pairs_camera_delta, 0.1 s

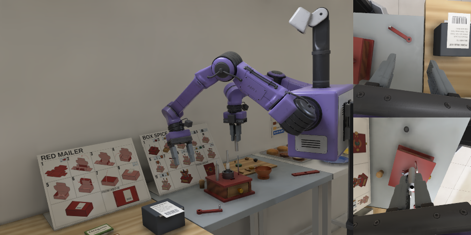R 270 94 1481, 7 99 15, 84 2 -55, 15. L 32 176 1321, 24 94 -23, -90 12 -42, 60. Base. Camera 568, -7 -99 -15

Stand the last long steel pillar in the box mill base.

R: position x=-1 y=-5 z=-22 rotation rx=-0.4 ry=-0.5 rz=-0.2 grip=-15 | L: position x=+0 y=+0 z=+0 | base forward=+0 left=+0 turn_left=+0.0
